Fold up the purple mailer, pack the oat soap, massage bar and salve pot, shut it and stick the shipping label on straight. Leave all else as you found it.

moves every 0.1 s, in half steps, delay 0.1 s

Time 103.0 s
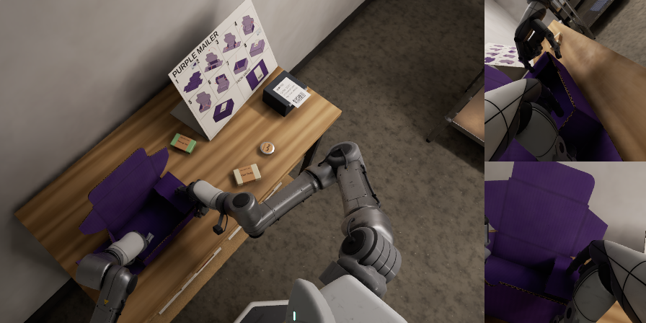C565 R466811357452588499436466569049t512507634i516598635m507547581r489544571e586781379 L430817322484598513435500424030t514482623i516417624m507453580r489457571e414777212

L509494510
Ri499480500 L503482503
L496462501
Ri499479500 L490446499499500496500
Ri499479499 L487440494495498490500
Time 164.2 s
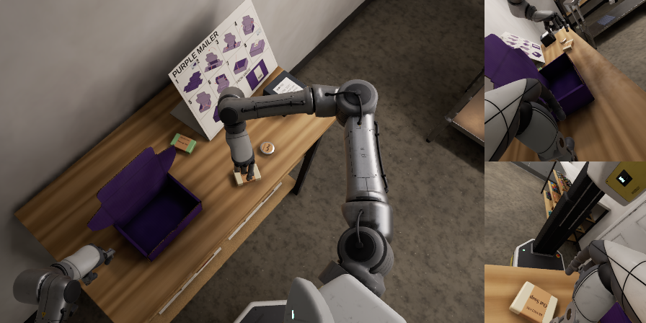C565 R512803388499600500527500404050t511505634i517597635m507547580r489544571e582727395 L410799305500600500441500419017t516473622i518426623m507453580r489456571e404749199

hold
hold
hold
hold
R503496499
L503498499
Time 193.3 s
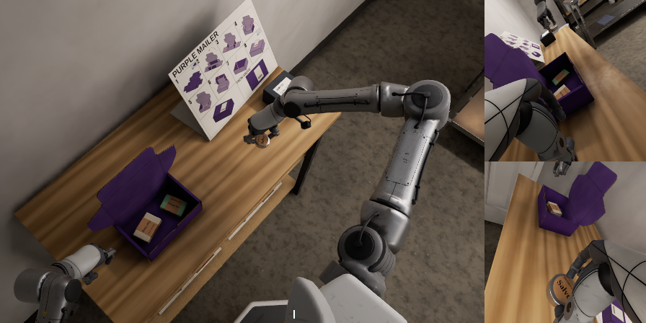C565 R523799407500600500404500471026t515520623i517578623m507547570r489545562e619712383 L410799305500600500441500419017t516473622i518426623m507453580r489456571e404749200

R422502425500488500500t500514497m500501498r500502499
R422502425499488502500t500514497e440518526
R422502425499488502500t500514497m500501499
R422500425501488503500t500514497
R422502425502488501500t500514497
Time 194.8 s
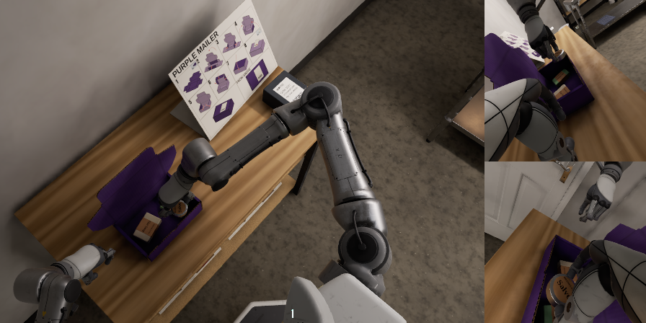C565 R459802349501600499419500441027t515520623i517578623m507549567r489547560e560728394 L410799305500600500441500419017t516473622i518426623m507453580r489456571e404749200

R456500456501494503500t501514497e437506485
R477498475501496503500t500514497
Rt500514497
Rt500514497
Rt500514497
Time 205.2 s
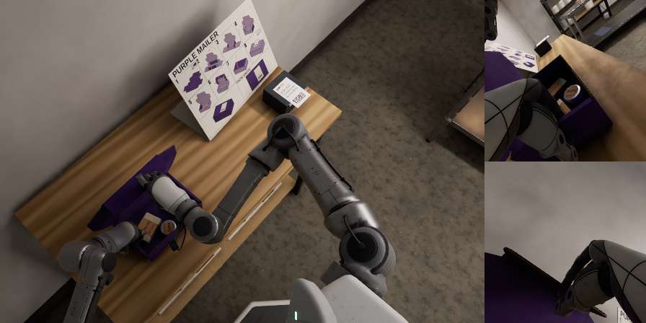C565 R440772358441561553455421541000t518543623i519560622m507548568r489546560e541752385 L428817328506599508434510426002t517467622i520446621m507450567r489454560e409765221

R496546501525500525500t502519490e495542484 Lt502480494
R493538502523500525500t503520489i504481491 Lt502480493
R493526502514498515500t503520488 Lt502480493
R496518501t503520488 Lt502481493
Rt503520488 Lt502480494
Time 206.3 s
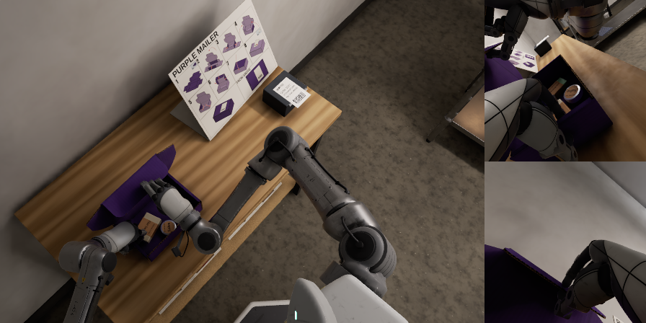C565 R440779358430536562473407524000t518542624i519562622m507548568r489546560e540762381 L428818328506599508434510426003t517467621i520445621m507450566r489454560e409765220

Rt500499499 Lt500501500i500499500
Rt500497499i500501499 Lt500503500i499497500m500501502
Rt499493499i499505499m500499503r500499503 Lt499507500i498490501m500500504r500501503
Rt499490499i499510500m500499506r500499506 Lt498510501i497484502m500502507r500502506
R498502499t498489499i498514500m499500507r500499506 Lt499506501m499503510r500503507
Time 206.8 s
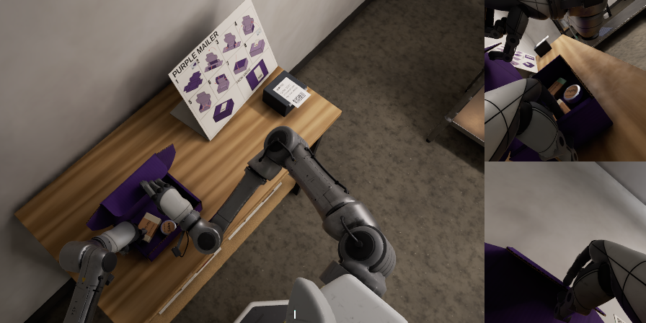C565 R439779358431537562472407525003t517538623i518567622m507548568r489546561e540762381 L428818329506599509434511426010t516471621i520441621m507450566r489454561e409765220

Ri498512501m499500507r500499506 Lt500502500i499492501m499503513r500502507
Ri499508501m500500506r500499505 Lt500498500m499502519r500501505
Rt500499500m500499505r500499504 Lt501497500i500498501m500500519r500500504
Ri500500501m500500503r500499503 Lm500499519
Ri500497500 Lt501497500m499497518
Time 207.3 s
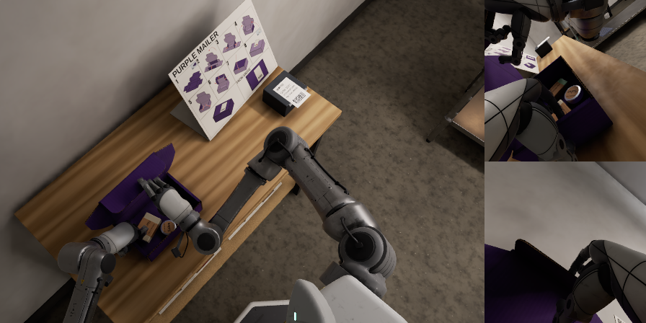C565 R439779358431537562472407524022t516527622i516585623m507547579r489544570e540762381 L427816328506599510434511426018t515475622i518427623m507455574r489457571e409765219

Ri500495500 Lm499496518
Ri501494500 Lm499495519
Ri501493500 Lm499494519
Lm499493519
Ri501494499 Lm499492519
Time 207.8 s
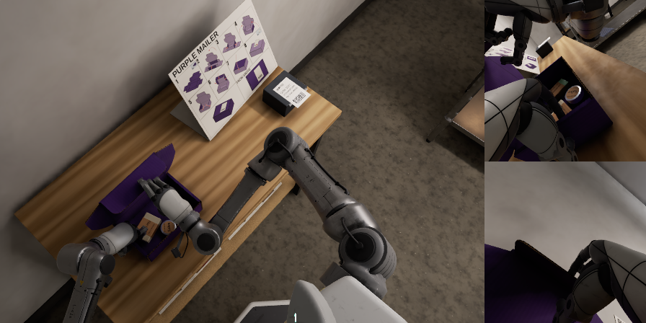C565 R439779358431537562472407524020t516527622i517581624m507547580r489543571e540762381 L427816328506599510434512426015t516473622i518426624m507457576r489457571e409765219

hold
Ri501495499
hold
Lm498492519
hold
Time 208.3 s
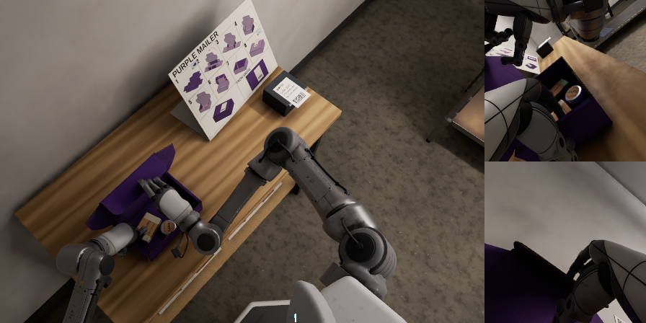C565 R439779358431537562472407525019t516527622i517578623m507547580r489543571e540762381 L427816327506599511434512426015t516473622i518426624m507456576r489457571e409765219

Lm499491519
Lm500491519
Lm500490520
Lm499490520
Ri500497500 Lm498490520
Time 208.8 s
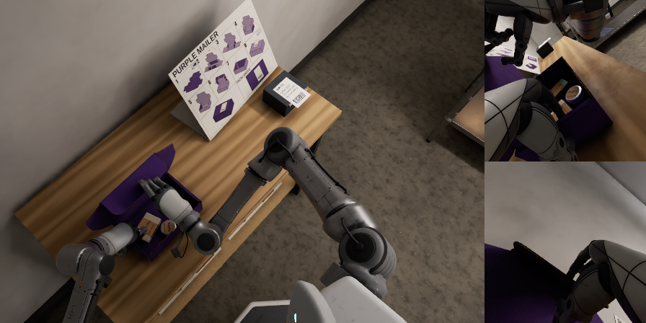C565 R439779358431537562472407524019t516527622i517577623m507547580r489543571e540762381 L427816327506599511434512426016t516473622i518426624m507455577r489457571e409765219

hold
hold
R501502503
R507494498
R516484491498500499500 L506530502
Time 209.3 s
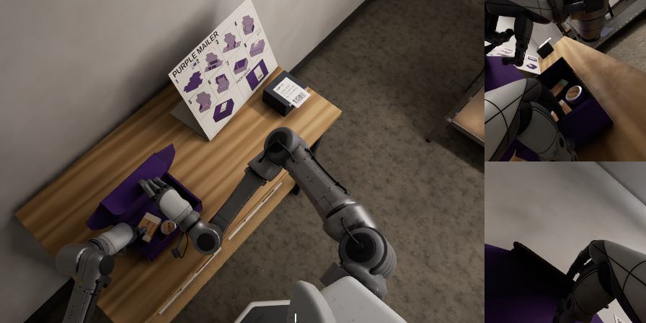C565 R439779358431537562472407524018t516527622i517577624m507547580r489543571e540762381 L427816328506599511434512426017t516473622i518425624m505454579r489457571e409765219

R526474486488496498500 L506518502
R533470484479492495500i500499500e526484517 L508504503m501491518
R539470496471488492500e540472524 L508504503
R545472511467486493500e561466531 L506504500m500494512
R547476529467486493500i500501500e581460534 L503478497m501503495
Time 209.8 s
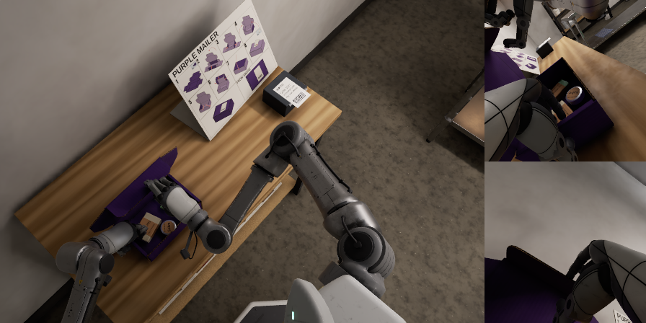C565 R447773355429550550466414538018t516527622i517576624m507547580r489543571e550756387 L427816328507599509434511426021t516473622i518425624m506446595r489457571e408764220

R547482541467488493500e596452534 L504456495m501505492
R544486551467488493500e606444531 L501446496501488492500m501506487
R545488555467486493500i500501500e609440522 L499450497499474483500m500504491
R544490557467486491500e611438514 L492456493499468478500m500502494
R542490556467486491500e609432507 L486460487499468478500
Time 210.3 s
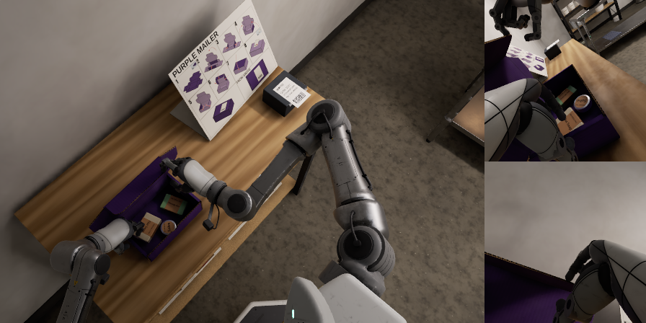C565 R457770365429565525456430556019t516527622i517577624m507547580r489543571e572745393 L428806328512599509442515420018t516473622i518426624m507452584r489457571e407761217

R543490555467486493500e600432498 L478464478499468478500m500500498
R542488556467486493500i500499500e594440491 L472470471499468477500
R537492559467486491500i500498500e583448486 L468470468499468477500e499500477
R530496561467488491500i500497500e564456486 L469474466499470478500e501494454
R521502564467488493500i500497500e542464489 L467474468499468478500
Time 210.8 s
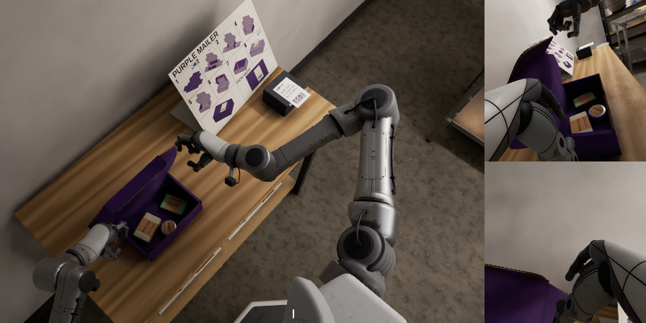C565 R469768380434574491442456568018t516527622i517576624m507547580r489543571e601726391 L421795322530594514475523406017t516473622i518426624m507453580r489457571e406758203

R511510567467486493500e523476493 L465474471499468478500
R500516563467486491500 L466470476499468478500
R489522558467488491500 L466472476499468478500
R474520546469488492500 L463466479501468479500
R466528533469488492500 L466468482499468477500
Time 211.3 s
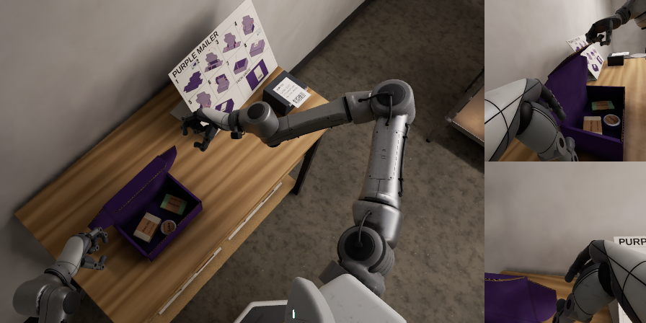C565 R470771394441572463432480571017t516527622i517574624m507547580r489543571e602721391 L413788316542588523505523403017t516473622i518426624m507453580r489457571e406755193

R463524521473490493500 L464468488499468478500
R466520514479492495500 L465468492499468478500
R479512506 L469470498501468479500
L475474506501468479500
L478480514499468478500
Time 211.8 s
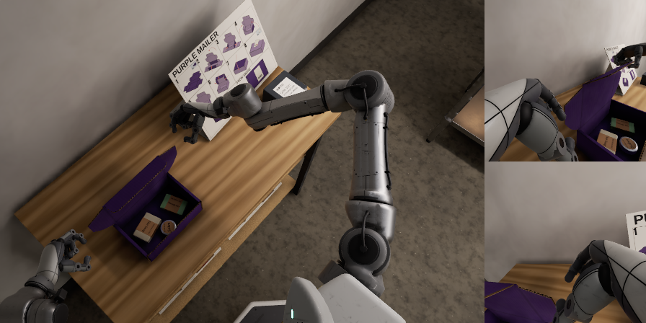C565 R461777399449564443425499566017t516527622i517574624m507547580r489543571e587715393 L403780314550579536538518409017t516473622i518426624m507453580r489457571e407752186

R505498497500500500500 L482486521499468478500
L485494533499468478500
R500500500 L487498540498468480500
L492502542500468481500
L495502539501472484500
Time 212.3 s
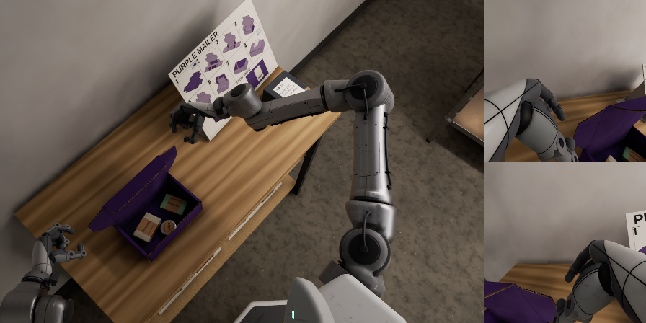C565 R461777400449564443425500566017t516527622i517574624m507547580r489543571e587715393 L398776323552568552567505426017t516473622i518426624m507453580r489457571e407757192

L499502523499482489500
L501500509
hold
hold
hold
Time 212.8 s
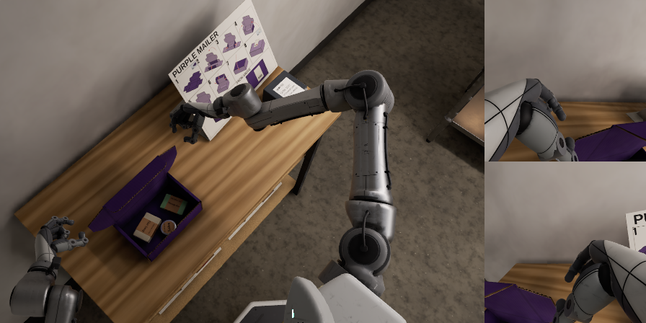C565 R461777400449564443425499566017t516527622i517574624m507547580r489543571e587715393 L397777328551565557575500434017t516473622i518426624m507453580r489457571e408760195

hold
hold
R501498496
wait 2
R501498498
hold
R496504492 L508504503
R488516479 L520518511
R481526470 L530528518
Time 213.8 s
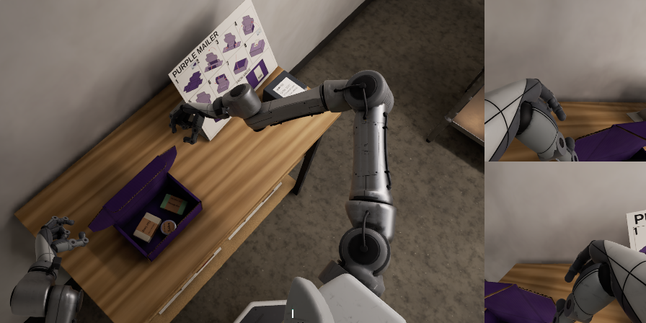C565 R461778398449564443425499566017t516527622i517574624m507547580r489543571e586717394 L398778328551565557575500434017t516473622i518426624m507453580r489457571e408762196

R479530468 L532530524
R482528471 L529526520
R486522474 L524522517
R490514480 L518516510
L509508503
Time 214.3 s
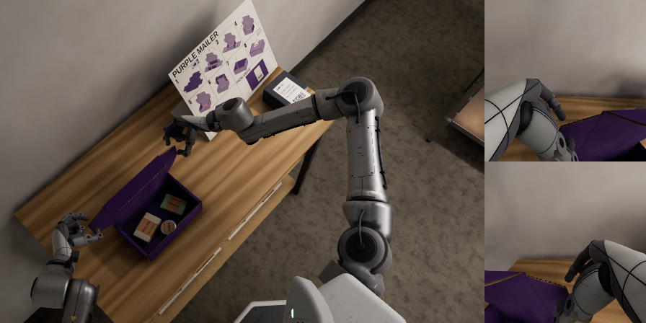C565 R456785392449564443425500566017t516527622i517574624m507547580r489543571e584725394 L404785334551565557575500434017t516473622i518426624m507453580r489457571e410769200

hold
R501498498
hold
Rt501503500i501497500 Lt500497500i500504499
Rt501505500i501495500 Lt501495500i501506500
Rt501505500i501495500
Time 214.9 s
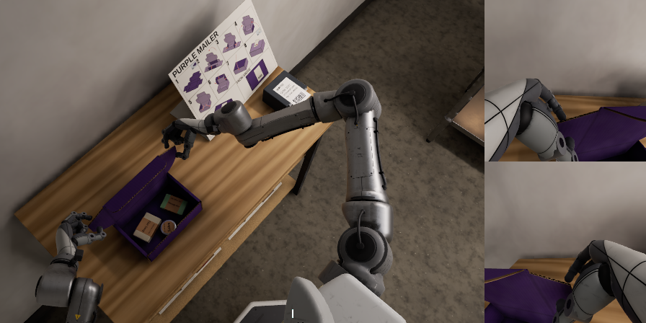C565 R455786391449564443425500566015t516528622i518573624m507547580r489543571e583726395 L405786334551565557575500434015t516472622i518427624m507453580r489457571e411770201

Rt501505500i500495500 Lt501495500i501505500
Rt501505500i500495500 Lt501495500i500505500
Rt501505500i500495500 Li500505500
Rt501505500i501495500 Lt501495500i500505500
Rt501505500i501495500 Lt501496500i501506500
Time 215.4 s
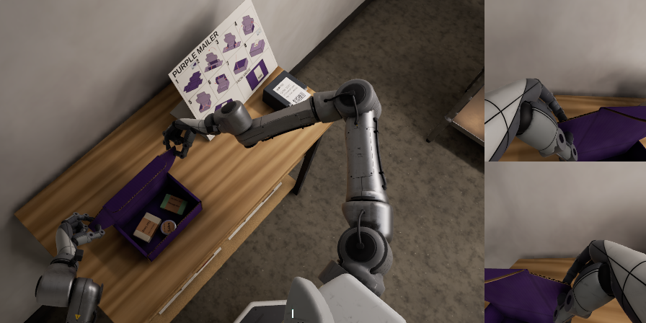C565 R455786391449564443425500566003t517537622i519565624m507547580r489543571e583726395 L405786334551565557575500434003t517464622i519436624m507453580r489457571e411770201

Rt501505500i501494500 Lt501496500i501506500
Rt501505500i500494500 Lt501496500i501506500
Rt501505500i500494500 Lt501496500i500505499
Rt500502500i500497499 Lt501496500
Rt500504498i501496497m500500499r500500499 Lt500499500
Rt501508496i502492495m500500497r500500497 Lt500495498i501507497m500500498r500500498
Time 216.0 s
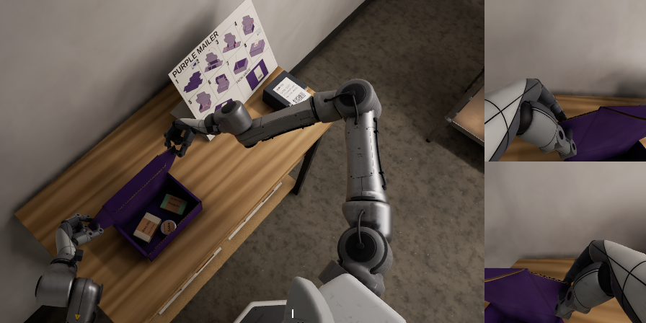C565 R455786391449564443425500566000t518543622i519558624m507547580r489543571e583726395 L405786334551565557575500434000t518458622i519442624m507453580r489457571e411770201

Rt501511495i502489494m500500496 Lt501491496i502511494m500500496r500500497
Rt501511495r500500497 Lt501489495i503512493r500500497
Rt501511496m500500497r500500497 Lt501488495m500500497r500500497
Rt501511496m500500497r500500497 Lt501489496m500500497r500500497
Rt501511496m500500497r500500497 Lt501489496m500500497r500500497
Rt501511496m500500497r500501497 Lt501489496m500500497r500500497
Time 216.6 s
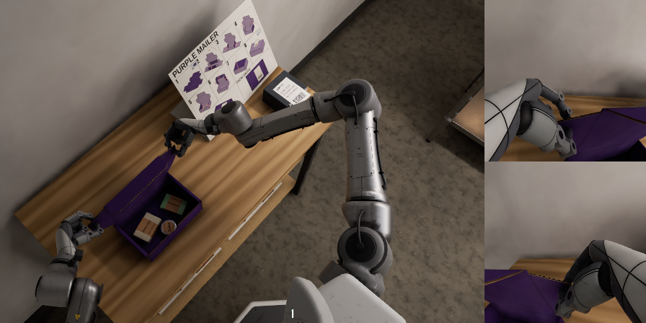C565 R455786391449564443425500566000t519543622i519557623m507547574r489543566e583726395 L405786334551565557575500434000t518458622i526445624m507453575r489457566e411770201

R504498495500504500500t501510496i502491495m500500497r500501497 L506498496502496501500t501490496i495510494m500500497r500499497
R511498487500516500500t501509496m500500497r500501497 L516498491502484501500i496509495m500500497r500499497
R518500477500528500500t501508497i502492496m500500497 L527498484502472501500t502491497i497509495m500500497r500499497
R522498467500534500500t500508497m500501497r500501498e534548494 L534500482502466501500i502508496m500500497r500499498
R518498464499536502500t501508497i501493496e516542495 L538500487502464501500t502492497m500499497
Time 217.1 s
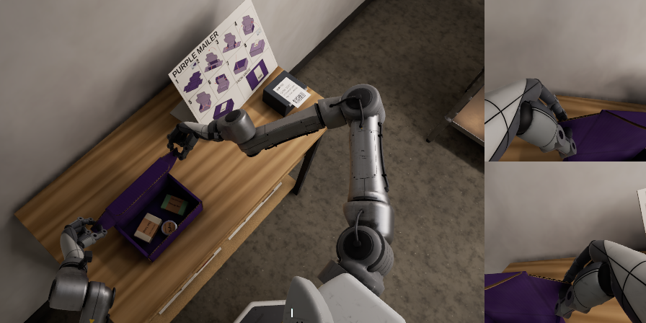C565 R457786388442565451436500576000t519544622i520558623m507547570r489545562e588731394 L408786332542564564584500445000t518458622i520444623m507453570r489456562e414776200

R510498459499538502500t500507497r500501499e501544496 L540500494500462500500i501507497r500498499
R503498454499540502500t500507498r499501499 L544500502500460500500
R496500454500540500500t501507498 L544500508500460500500e543556561
R491498453500540500500t500506498 L544500513500460500500t501493498i502509496e541548571
R484498448500538500500t500505498e430560495 L546500520500460500500t500494498e543542584
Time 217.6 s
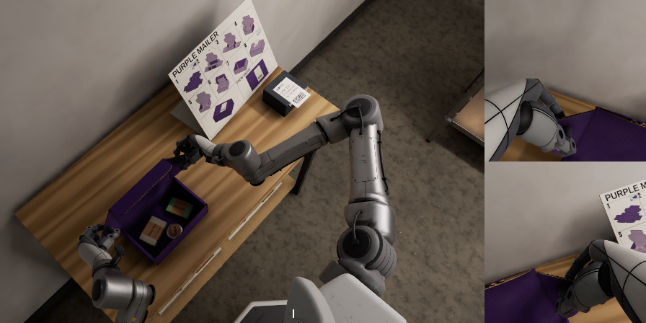C565 R460786381428564475467500595000t519545621i520560623m507548568r489546560e590742393 L416786331516564575598500479000t519456621i519442624m507452567r489453560e425793207

R480502453500538500500t500506498e422580486 L540502524500460500500t500494498e541536590
R476502458500536500500e416588480 L537504529500464500500
R475506462500530500500e420582475 L532506530500470500500
R481510464501520503500e439570473 L532510524501480503500
R489516463503510505500e465562473 L535516516503492505500
